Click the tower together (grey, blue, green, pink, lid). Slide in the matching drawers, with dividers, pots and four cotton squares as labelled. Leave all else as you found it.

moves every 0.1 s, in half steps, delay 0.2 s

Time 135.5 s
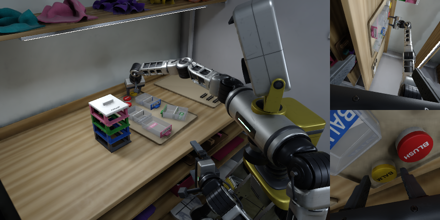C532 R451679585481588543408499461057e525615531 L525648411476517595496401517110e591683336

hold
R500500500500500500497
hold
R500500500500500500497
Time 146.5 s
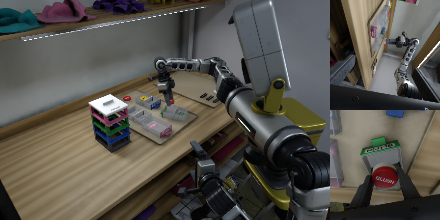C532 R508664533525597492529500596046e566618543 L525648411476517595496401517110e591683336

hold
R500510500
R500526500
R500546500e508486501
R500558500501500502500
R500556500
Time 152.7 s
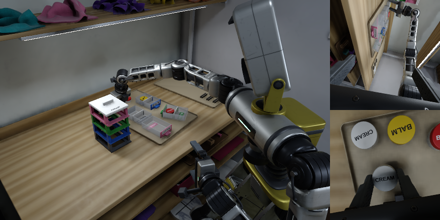C532 R437676538479597515560500580044e520614527 L525648411476517595496401517110e591683336

R551444479500502500500
R577472467500504500500
R585490464500504500500
R579496466499504498500
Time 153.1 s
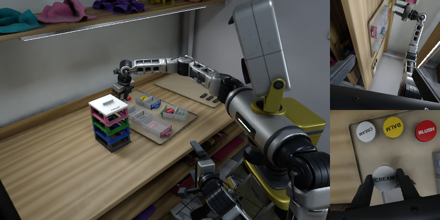C532 R447665534479596516562500579045e530611534 L525648411476517595496401517110e591683336

R554498476
R526500489
R508502494
hold
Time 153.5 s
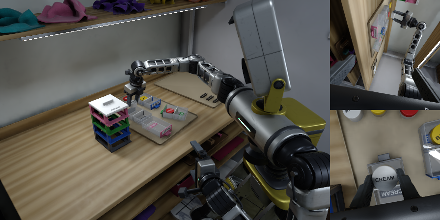C532 R459664529480597516563500578045e539612538 L525648411476517595496401517110e591683336

hold
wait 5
R499512498
R500526500
R500546500
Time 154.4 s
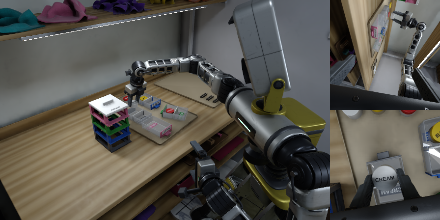C532 R459664529480597516563500578045e539612538 L525648411476517595496401517110e591683336

R500558500501502502500
R500558500
R500546500
R500526500
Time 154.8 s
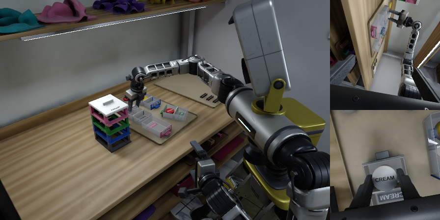C532 R459675529480596517564500577045e539614538 L525648411476517595496401517110e591683336

hold
hold
hold
R502502499500500500510
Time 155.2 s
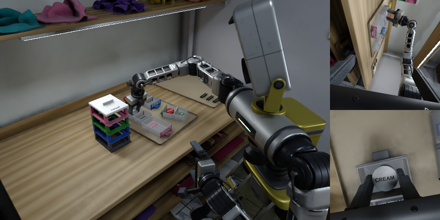C532 R459679529479596517564500577045e539614538 L525648411476517595496401517110e591683336

R500502500500500500505
hold
hold
R500484500
R500460500
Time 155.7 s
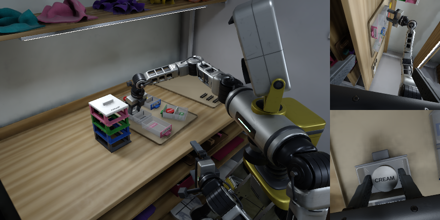C532 R459680529479596517564500577050e539614538 L525648411476517595496401517110e591683336

R494442499501500502500
R486436498502498503500
R471448504503498505508
R455472512506500505500
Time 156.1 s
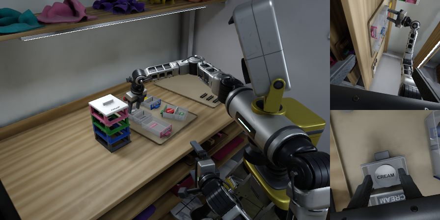C532 R458672529479596517564500577050e539613538 L525648411476517595496401517110e591683336

R429490528507498507500e455490478 Le500500500
R404496544508498511500e438488468
R391496553509498513500e427492456
R392500555511496512500e420500446
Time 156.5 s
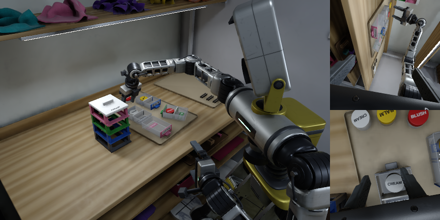C532 R446665533474594521563500578058e529611533 L525648411476517595496401517110e591683336

R398500550511496512500e422502438
R414500541508498511500
R436500531506498508500
R464500518503500505500
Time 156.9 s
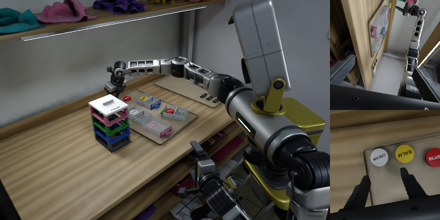C532 R424664544466590527561500579058e512611520 L525648411476517595496402517110e591683336

R486500508502500503500
hold
hold
hold
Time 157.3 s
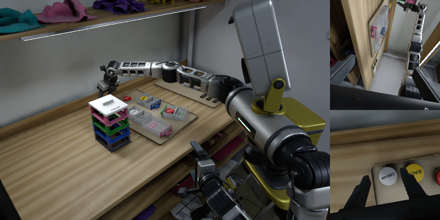C532 R417664547463588528561500580058e508612515 L525648411476517595496401517110e591683336

R500520503
R500542503
R498556501
R500556500
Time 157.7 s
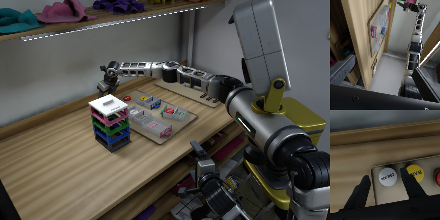C532 R417667547463588528561500580058e507614514 L525648411476517595496401517110e591683336

R500548500
R500534500
R499518498
hold
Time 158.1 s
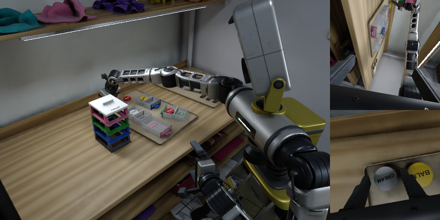C532 R417678548463588529561500579058e506619512 L525648411476517595496402517110e591683336

hold
hold
hold
R501500502500500500497
hold
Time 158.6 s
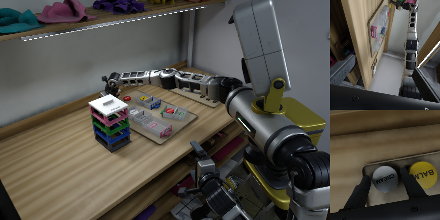C532 R417680547463588528561500580058e506620512 L525648411476517595496401517110e591683336

R500500500500500500497
hold
R500500500500500500497
hold
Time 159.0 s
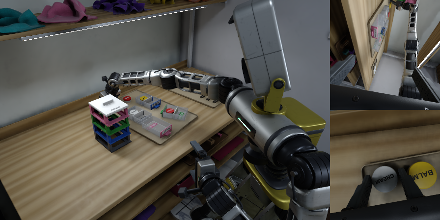C532 R417680547463588528561500580052e506620512 L525648411476517595496401517110e591683336

R500500500500500500497
hold
R500500500500500500497
hold
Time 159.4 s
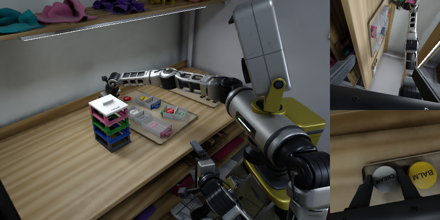C532 R417680547463588528561500580045e506620512 L525648411476517595496401517110e591683336

R500496500
R500484500
R503470498
R519462489
R538460481
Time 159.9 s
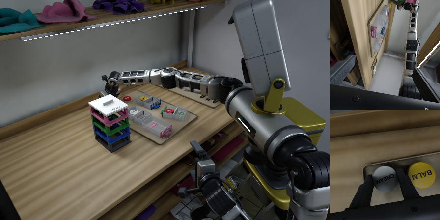C532 R417676547463588528561500580045e507618514 L525648411476517595496401517110e591683336

R556460472500502500500
R568460464
R579462459500502500500
R590472454
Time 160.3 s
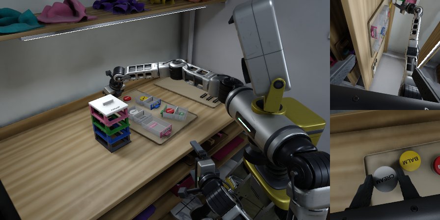C532 R428668541463588529561500579045e520612528 L525648411476517595496401517110e591683336

R601484448499502498500
R612494443499502498500
R615500441499502498500
R609500443499502498500
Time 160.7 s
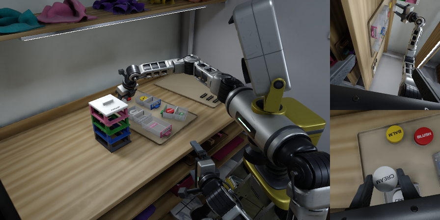C532 R449664531463588530562500578045e538612538 L525648411476517596496401517110e591683336

R593502451499502498500
R565502467
R536502482
R514502492
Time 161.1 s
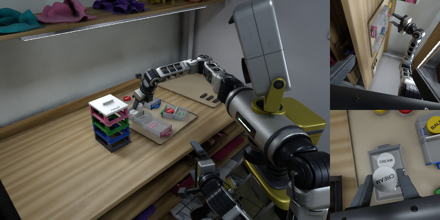C532 R468663520463588530563500578045e550614542 L525648411476517595496401517110e591683336

hold
hold
R499502498
R499510498
R500524500500502500500
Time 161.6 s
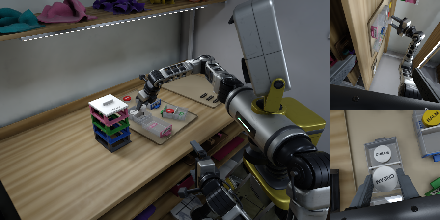C532 R470664519464588530563500577045e551614542 L525648411476517595496401517110e591683336

R500544500
R500560500
R500558500
R500544500
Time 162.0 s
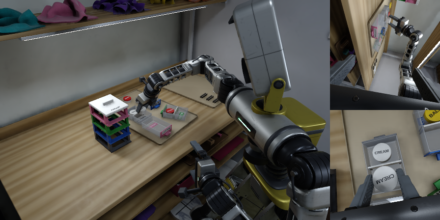C532 R470671519464588530564500577045e550614542 L525648411476517595496401517110e591683336

R500524500
hold
hold
R500500500502500499505
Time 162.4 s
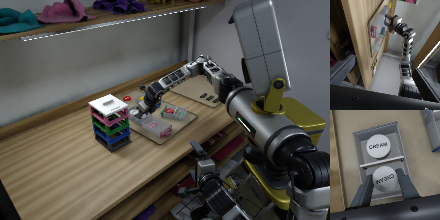C532 R470679519464588530564500577045e549614541 L525648411476517595496401517110e591683336

hold
R500496500500500500500
R500476500
R498452501
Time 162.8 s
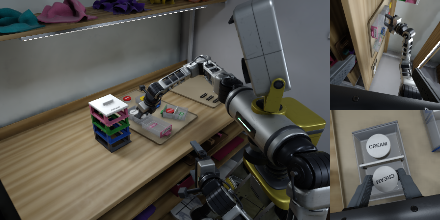C532 R470679519464588530564499577050e549614541 L525648411476517595496401517110e591683336

R497438502
R490436507
R471458525500498500500
R451484545500498500508
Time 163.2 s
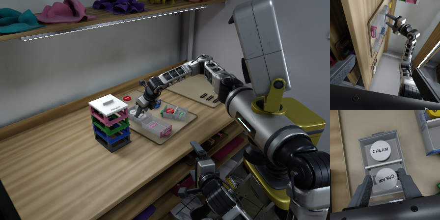C532 R470668520464588530564500577050e550613542 L525648411476517595496401517110e591683336

R428498568500498500500
R412500584
R403500591500498500500
R403500591501496502500
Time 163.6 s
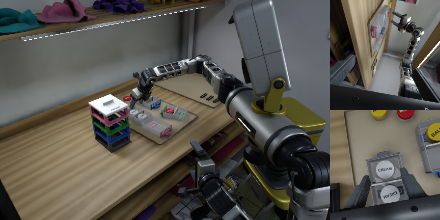C532 R458664531464589529563500578058e543613540 L525648411476517595496401517110e591683336

R408500585
R416500579501498502500e424494458 Le500502500
R430498564
R445496551
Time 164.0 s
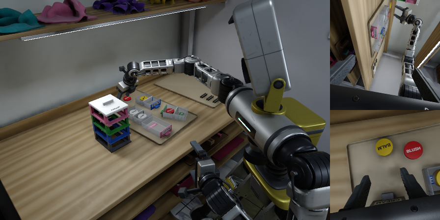C532 R438665550463589528561500579058e528613533 L525648411476517595496401517110e591683336

R468500530
R485500513
hold
R500500500
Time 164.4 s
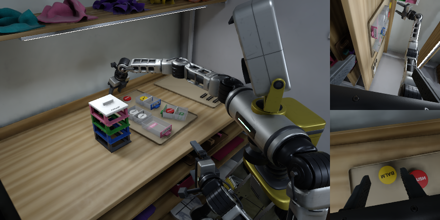C532 R428664559463588529561500579058e518613526 L525648411476517595496402517110e591683336

hold
hold
R501520502500498500500
R501542502
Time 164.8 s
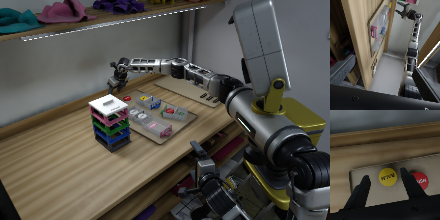C532 R428664559463588529561500579058e518613526 L525648411476517595496401517110e591683336

R500556503
R499556498
R499548498
R501534502
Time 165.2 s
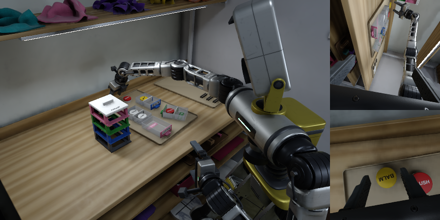C532 R428673559463588528560500580058e517616525 L525648411476517595496401517110e591683336

R500518500
hold
hold
hold
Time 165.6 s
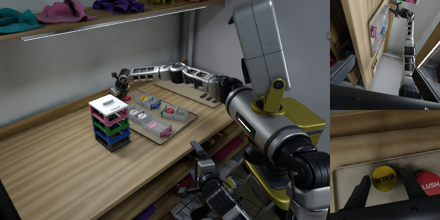C532 R428680559463588529560500580058e517618524 L525648411476517595496401517110e591683336

hold
R500500500500500500497
hold
R500500500500500500497
hold
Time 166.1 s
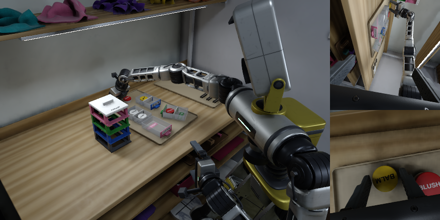C532 R428679559463588528560500580055e517618524 L525648411476517595496401517110e591683336

R500500500500500500497
hold
R500500500500500500497
hold
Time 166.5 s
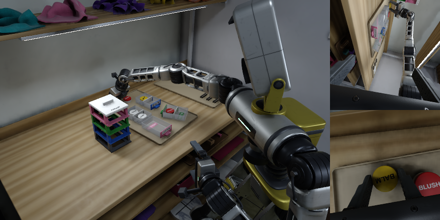C532 R428679559463588528560500580049e517618524 L525648411476517595496401517110e591683336

R500500500500500500497
hold
R500496500
R501484502500500500496
R506468501500500500509
R528456498
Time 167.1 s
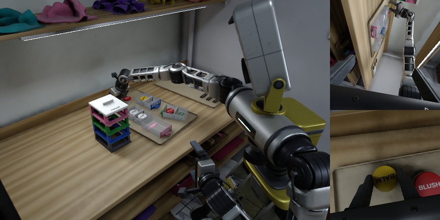C532 R428679559463588529560500580045e517618525 L525648411476517595496401517110e591683336

R555450498500502500500
R582448498
R599450498500504500500
R611466497
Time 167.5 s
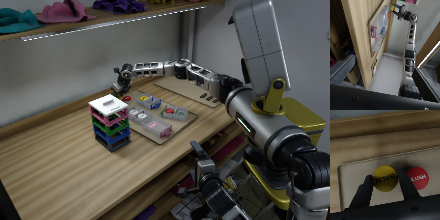C532 R436669559463588529561500579046e530613534 L525648411476517595496401517110e591683336

R617486496499502498500
R623498497499502498500
R623500497499504498500e619510516 Le498500501
R605500496e602514506
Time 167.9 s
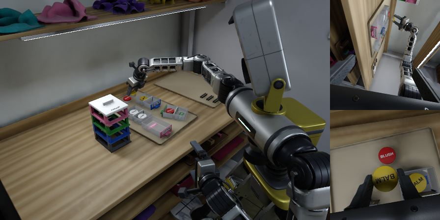C532 R460663558463588530562500578046e555613543 L525648411476517596496401517110e591683336

R578502496
R543502499
R517502500
R506502501
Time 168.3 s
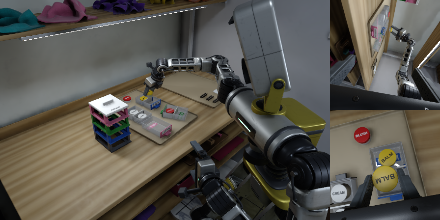C532 R480663557464588530564500577046e572615543 L525648411476517595496401517110e591683336

hold
hold
hold
R499510498
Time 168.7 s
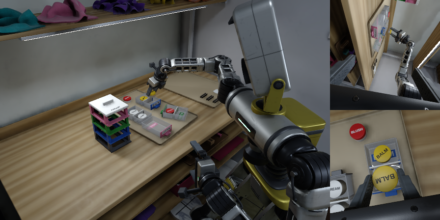C532 R481664557464588530564500577046e573615543 L525648411476517595496401517110e591683336

R499526498
R498546501
R498558501500502503500
R500556500
